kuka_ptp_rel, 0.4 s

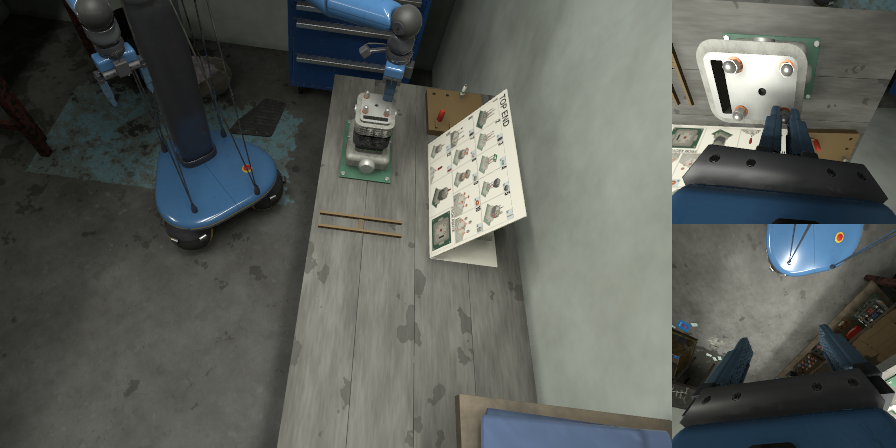R joints 3 -40 143 0 -98 -3, 218 -222 192, 10 0 -99, 0 100 0, 94. L joints 14 37 63 0 -101 24, 632 355 212, 0 0 -100, -61 79 0, 13. Torso joints 835. Base. Camera 1228 -394 1046, -36 37 -86, 62 78 8

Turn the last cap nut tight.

R: PTP_REL {A1 -0.09, A2 -0.07, A3 0.04, A4 -0.02, A5 0.04, A6 0.09}
L: PTP_REL {A1 0.20, A2 0.00, A3 -0.02, A4 0.38, A5 -0.25, A6 -49.75}
L: GRIP(0.0)
